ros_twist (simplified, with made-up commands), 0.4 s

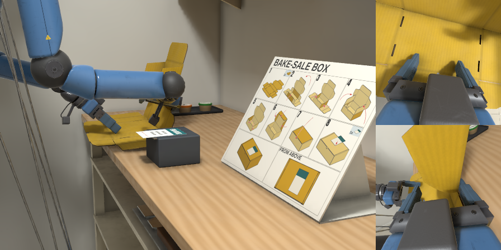R 464 -15 968, 18 92 -34, 92 -28 -27, 94. L 351 107 882, 71 -9 -69, -13 -99 0, 94. Base. Camera -77 -1403 1196, 41 89 -20, 91 -42 -1

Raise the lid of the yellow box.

right_twist: {linear: {x: -0.069, y: -0.007, z: -0.020}, angular: {x: -0.26, y: -0.55, z: 0.36}}
right_gripper: {position: 0.094}
left_twist: {linear: {x: 0.000, y: 0.000, z: 0.000}, angular: {x: 0.00, y: 0.00, z: 0.00}}
left_gripper: {position: 0.094}
cmd_vel: {linear: {x: 0.000, y: 0.000}, angular: {z: 0.000}}
